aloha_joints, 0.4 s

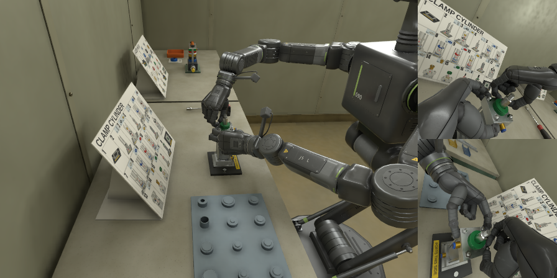R joints 90 31 -85 85 85 -56 3, 567 -55 150, 0 0 -100, 63 77 0, 0, tips 16 34 106, 20 56 108, 6 43 72, -10 40 64, -21 39 57. L joints 73 41 -88 100 21 -11 131, 544 -10 146, 1 -94 -34, -100 -1 0, 52, tips 15 -14 124, 24 -80 125, 7 -81 125, -10 -43 56, -22 -42 51. Torso joints 271. Base. Camera 683 778 614, -9 -85 -53, -100 9 2
[1.265, 0.720, -1.540, 1.741, 0.363, -0.189, 2.295, 0.54, 0.015, -0.014, 0.124, 0.024, -0.080, 0.125, 0.007, -0.081, 0.125, -0.010, -0.043, 0.056, -0.022, -0.042, 0.051, 1.573, 0.548, -1.482, 1.486, 1.485, -0.980, 0.060, 0.00, 0.016, 0.034, 0.106, 0.020, 0.056, 0.108, 0.006, 0.043, 0.072, -0.010, 0.040, 0.064, -0.021, 0.039, 0.057, 0.271, 0.000, 0.000, 0.000]

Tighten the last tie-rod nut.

[1.263, 0.719, -1.539, 1.739, 0.362, -0.187, 2.295, 0.38, 0.018, -0.051, 0.113, 0.022, -0.061, 0.122, 0.006, -0.062, 0.121, -0.010, -0.043, 0.056, -0.021, -0.041, 0.051, 1.630, 0.531, -1.577, 1.631, 1.109, -1.094, 0.839, 0.00, 0.018, 0.045, 0.101, 0.020, 0.047, 0.102, 0.006, 0.043, 0.069, -0.010, 0.040, 0.061, -0.020, 0.039, 0.054, 0.272, 0.000, 0.000, 0.000]
